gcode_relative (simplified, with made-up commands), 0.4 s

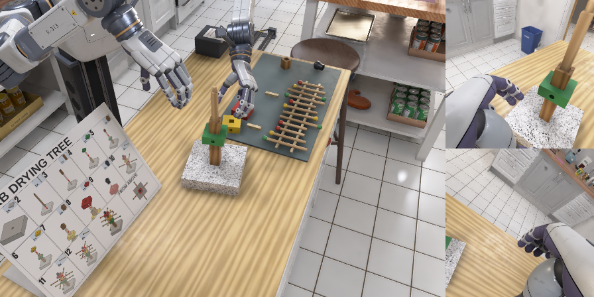R 680 -207 381, -1 0 -100, 95 32 -1, 80, tips 15 -1 124, 21 95 125, 4 94 125, -12 95 122, -28 94 107. L 629 49 162, -5 -65 -76, -99 11 -3, 72, tips 15 -3 125, 24 -90 125, 7 -90 125, -10 -40 66, -21 -39 60. Base. Camera 1229 -622 882, -48 52 -70, 73 68 1

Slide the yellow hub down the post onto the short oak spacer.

T1 G91 G1 X0.0 Y0.0 Z0.0 A0.0 B0.0 C0.0 S80.7
T2 G91 G1 X-10.2 Y28.5 Z-26.2 A1.1 B0.3 C-15.5 S71.8
